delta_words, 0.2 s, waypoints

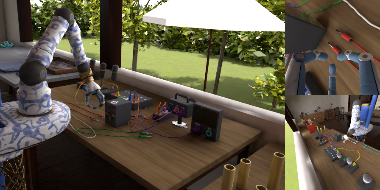R -217 562 1484, 43 84 -34, -64 55 54, 27, tips 0 -22 133, 19 11 133, -19 11 133. Base. Camera 1376, 1 31 95, 100 -5 0

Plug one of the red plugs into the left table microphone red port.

R left 4 down 22 near 3 ccw 1 close 1t500500500i500500500m500500500 B500500501
